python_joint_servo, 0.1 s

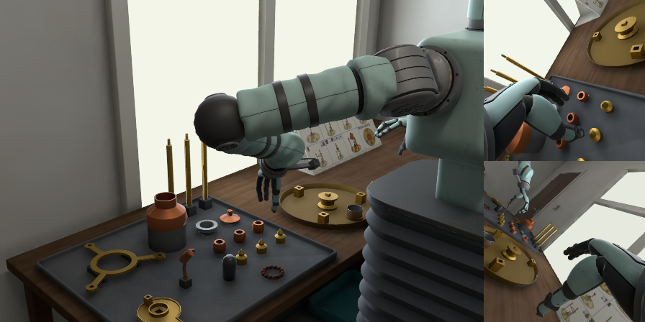R joints -2 28 26 86 133 -99 -52, 377 -371 150, 35 52 -78, 44 64 63, 81, tips 13 -10 103, 20 89 104, 5 90 105. L joints 57 65 -88 126 37 -60 92, 384 168 133, 0 0 -100, -91 41 0, 49, tips 13 -8 105, 20 -70 105, 5 -70 105. Torso joints 346. Base. Camera -409 1063 698, 66 -66 -36, -71 -70 0
right.servo_j([-0.031, 0.497, 0.460, 1.506, 2.315, -1.732, -0.905])
right.gripper.move(0.081)
right.move_thumb(0.013, -0.010, 0.103)
right.move_index(0.020, 0.089, 0.104)
right.move_middle(0.005, 0.090, 0.105)
left.servo_j([0.999, 1.135, -1.539, 2.193, 0.645, -1.046, 1.599])
left.gripper.move(0.049)
left.move_thumb(0.013, -0.008, 0.105)
left.move_index(0.020, -0.070, 0.105)
left.move_middle(0.005, -0.070, 0.105)
torso.move(0.346)
base.move(0.000, 0.000, 0.000)

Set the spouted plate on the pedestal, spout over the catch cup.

right.servo_j([-0.031, 0.497, 0.460, 1.506, 2.314, -1.731, -0.905])
left.servo_j([1.004, 1.309, -1.597, 2.191, 0.582, -0.777, 1.412])
